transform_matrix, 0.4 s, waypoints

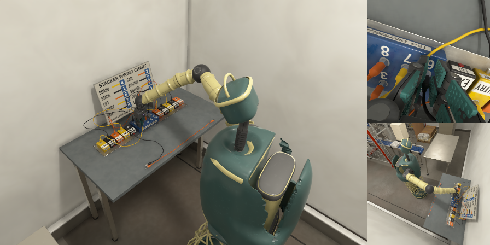R 931 -302 925, 20 -4 -98, 15 99 -1, 14. Base. Camera -202 829 2212, 42 -65 -63, -83 -55 1
matrix: -0.968 0.146 0.205 0.931 0.141 0.989 -0.039 -0.302 -0.208 -0.009 -0.978 0.925; gripper: 0.014
base: 0.000 0.000 0.000

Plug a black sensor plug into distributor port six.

matrix: -0.969 0.154 0.195 0.930 0.150 0.988 -0.038 -0.303 -0.198 -0.008 -0.980 0.925; gripper: 0.029
